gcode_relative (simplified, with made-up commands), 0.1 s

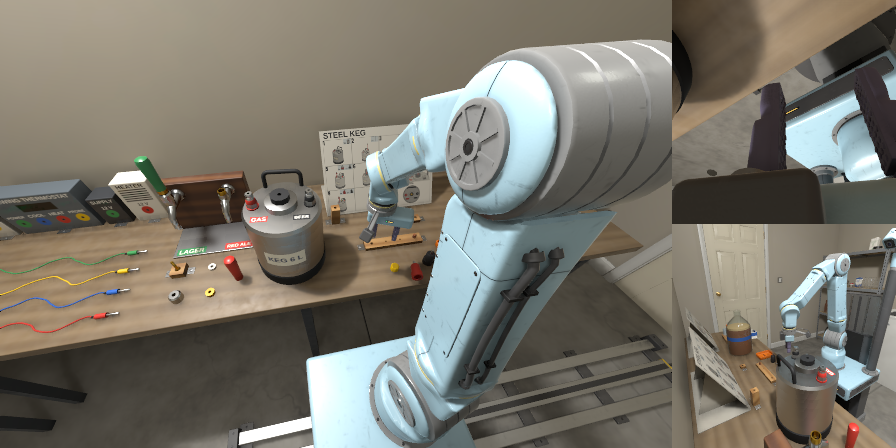R 395 -12 167, 0 0 -100, -42 -91 0, 41. Camera 18 170 633, 67 -13 -73, -19 -98 0

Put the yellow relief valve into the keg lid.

G91 G1 X-5.5 Y-9.2 Z-17.9 A0.1 B0.0 C8.0 S40.8
